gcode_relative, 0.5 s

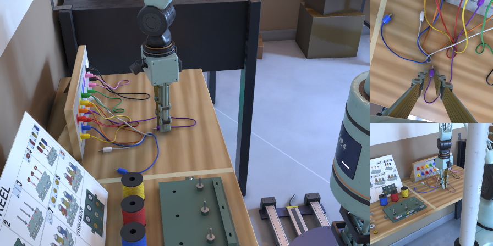R 632 -215 27, -1 0 -100, 22 -98 0, 22. Base. Camera 649 901 766, -6 -83 -56, -100 9 -2

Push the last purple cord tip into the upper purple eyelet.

G91 G1 X0.1 Y0.1 Z-1.5 A0.0 B0.0 C0.0 S0.0
